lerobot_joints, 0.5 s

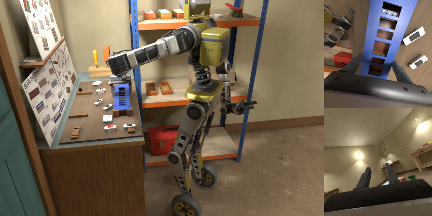R joints -21 21 -79 39 96 -102 28, -292 -201 780, -84 22 49, 12 97 -22, 40. L joints 72 63 -91 117 -105 78 2, 372 255 900, 0 0 -100, 80 60 0, 84. Torso joints 465. Base. Camera -440 1300 1504, 41 -78 -47, -88 -47 -1
{"right_j1.pos": -20.8, "right_j2.pos": 21.3, "right_j3.pos": -78.8, "right_j4.pos": 38.9, "right_j5.pos": 96.4, "right_j6.pos": -101.9, "right_j7.pos": 28.2, "right_grip.pos": 36, "left_j1.pos": 72.2, "left_j2.pos": 62.7, "left_j3.pos": -91.2, "left_j4.pos": 116.7, "left_j5.pos": -105.3, "left_j6.pos": 78.4, "left_j7.pos": 2.4, "left_grip.pos": 77, "t1.pos": 465.0, "forward.pos": 0.0, "left.pos": 0.0, "turn_left.pos": 0.0}

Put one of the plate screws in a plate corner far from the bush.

{"right_j1.pos": -20.8, "right_j2.pos": 21.3, "right_j3.pos": -78.8, "right_j4.pos": 38.9, "right_j5.pos": 96.4, "right_j6.pos": -101.9, "right_j7.pos": 28.2, "right_grip.pos": 37, "left_j1.pos": 72.8, "left_j2.pos": 62.5, "left_j3.pos": -90.7, "left_j4.pos": 116.9, "left_j5.pos": -104.6, "left_j6.pos": 79.3, "left_j7.pos": 3.1, "left_grip.pos": 87, "t1.pos": 465.1, "forward.pos": 0.0, "left.pos": 0.0, "turn_left.pos": 0.0}
